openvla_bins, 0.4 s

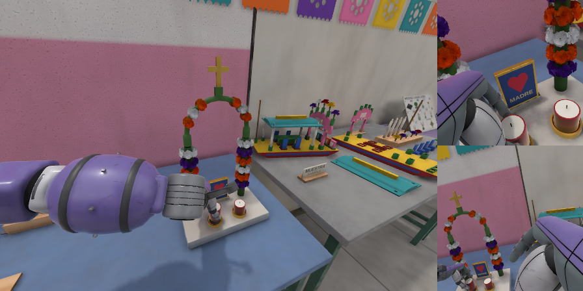R 349 25 157, -77 52 36, -5 -61 79, 36, tips 15 12 125, 15 81 126, 6 44 74, -10 40 66. L -13 188 462, 32 79 53, 30 44 -85, 19, tips 15 -22 125, 15 -69 126, 6 -44 65, -10 -42 57. Base. Head -6 26. Camera 451, 0 -90 -43

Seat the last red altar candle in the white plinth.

128 128 128 128 128 128 94 128 128 128 128 128 128 128 128 128 128 128 128 128 133 129 124 127 130 11 128 128 128 128 128 128 128 128 128 128 128 128 128 128 128 128 128
